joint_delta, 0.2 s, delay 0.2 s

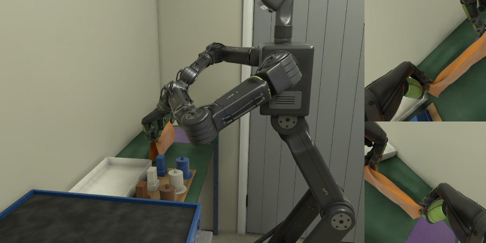R joints 94 38 -107 113 51 -66 81, 492 -107 124, -4 -1 -100, 99 11 -4, 0, tips 16 32 124, 24 46 124, 7 47 125, -10 43 56, -22 42 51. L joints 59 35 -68 110 38 -82 57, 498 94 105, -3 0 -100, -98 18 3, 0, tips 14 -41 123, 23 -52 126, 2 -50 123, -10 -43 56, -22 -42 51. Torso joints 479. Base. Camera 150 1289 532, 19 -94 -28, -98 -19 -2

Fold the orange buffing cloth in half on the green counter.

R489467507390577531410499t504539482i493483491m496481488r500500500l500500500 L521456502389547513441500t506469484i495520491m503509494r500500500l500500500 B500500500
